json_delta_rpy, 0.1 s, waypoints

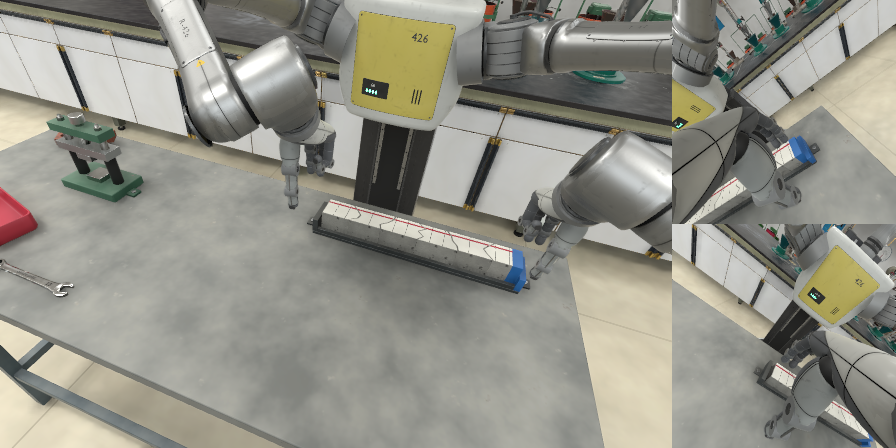R 540 -52 173, 0 0 -100, -100 1 0, 89, tips 10 -2 134, 26 103 135, 7 104 135, -11 43 71. L 503 345 135, 0 0 -100, 100 3 0, 69, tips 12 -8 134, 25 -94 135, 7 -94 135, -11 -44 71. Base. Camera 1003 157 520, -72 -22 -65, -35 93 7

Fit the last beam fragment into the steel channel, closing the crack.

{"done": true}
